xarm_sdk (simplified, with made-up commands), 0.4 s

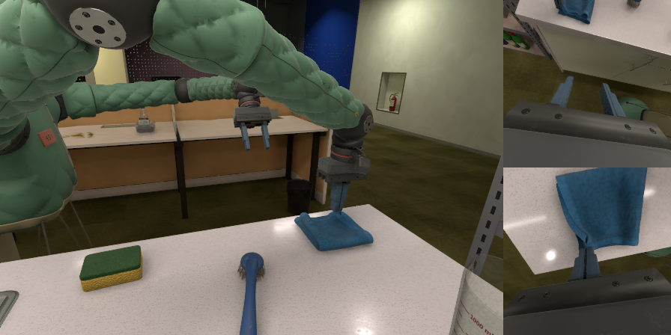R 861 -469 40, -5 0 -100, -100 0 5, 2. L 744 -212 134, -2 -59 -81, -100 3 0, 51. Camera 467 -975 360, 30 89 -34, 95 -32 1
right.set_servo_cartesian([860.5, -468.5, 40.2, 176.9, -0.1, -90.2])
right.set_gripper_position(15)
left.set_servo_cartesian([744.4, -211.9, 133.7, 180.0, -36.1, -91.5])
left.set_gripper_position(393)

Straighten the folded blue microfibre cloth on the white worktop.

right.set_servo_cartesian([868.1, -466.4, 26.0, 177.2, 0.0, -90.2])
right.set_gripper_position(169)
left.set_servo_cartesian([744.2, -212.0, 133.7, 180.0, -36.0, -91.5])
